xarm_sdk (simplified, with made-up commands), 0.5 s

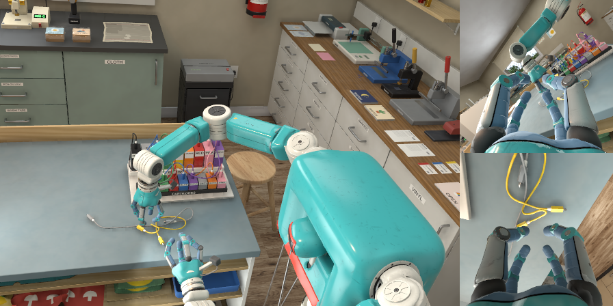R 488 -361 86, 0 0 -100, 48 88 -1, 35, tips 0 -24 123, 24 0 123, 0 24 123, -24 0 123. L 419 -150 183, 8 -96 26, -100 -8 1, 30, tips 0 22 123, 22 0 123, 0 -22 123, -22 0 123. Base. Camera 623 744 1123, -27 -78 -56, -96 24 12
right.set_servo_cartesian([488.3, -360.6, 85.9, -179.7, -0.1, 151.5])
right.set_gripper_position(237)
right.move_thumb(0.0, -24.2, 123.3)
right.move_index(24.1, 0.0, 123.2)
right.move_middle(0.0, 24.4, 123.1)
right.move_ring(-23.9, 0.0, 123.0)
left.set_servo_cartesian([419.0, -150.5, 182.9, 2.3, -75.1, 92.6])
left.set_gripper_position(203)
left.move_thumb(0.0, 21.8, 122.9)
left.move_index(21.9, 0.0, 123.1)
left.move_middle(0.0, -21.7, 123.2)
left.move_ring(-22.1, 0.0, 122.9)
base.move(0.0, 0.0, 0.0)

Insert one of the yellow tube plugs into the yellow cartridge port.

right.set_servo_cartesian([488.9, -366.0, 79.2, -179.7, -0.2, 192.3])
right.set_gripper_position(239)
right.move_thumb(0.0, -24.4, 123.4)
right.move_index(24.2, 0.0, 123.2)
right.move_middle(0.0, 24.4, 123.4)
right.move_ring(-23.9, 0.0, 123.1)
left.set_servo_cartesian([419.0, -150.4, 183.0, 2.3, -75.1, 92.6])
left.move_thumb(0.0, 21.4, 122.9)
left.move_index(21.7, 0.0, 123.0)
left.move_middle(0.0, -21.0, 123.4)
left.move_ring(-21.9, 0.0, 123.5)
base.move(-0.1, 0.0, 0.0)
